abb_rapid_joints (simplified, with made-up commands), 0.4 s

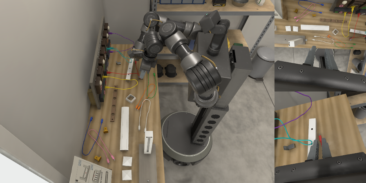R joints 105 3 -144 95 -74 1 73, 548 -302 900, 14 -62 -77, -98 -22 0, 11. L joints 166 29 -123 109 -77 52 -21, 413 250 1334, 20 0 -98, 0 -100 0, 26. Torso joints 737. Base. Camera 316 911 2101, 11 -58 -81, -98 -18 0
T_ROB_R: MoveAbsJ [105.4,2.6,-144.4,95.2,-74.3,1.1,73.4], v10, fine, tool0;
T_ROB_R: g_MoveTo 10.7;
T_ROB_L: MoveAbsJ [165.8,28.6,-123.0,108.7,-77.4,51.8,-20.7], v10, fine, tool0;
T_ROB_L: g_MoveTo 26.4;
Set_torso [737.2];
Set_base [0.0,0.0,0.0];

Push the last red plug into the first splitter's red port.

T_ROB_R: MoveAbsJ [94.2,1.9,-146.8,84.1,-71.3,-4.0,70.3], v200, fine, tool0;
T_ROB_L: MoveAbsJ [165.5,28.9,-122.8,109.2,-77.1,51.5,-20.1], v10, fine, tool0;
Set_torso [740.0];
Set_base [0.1,0.0,0.0];
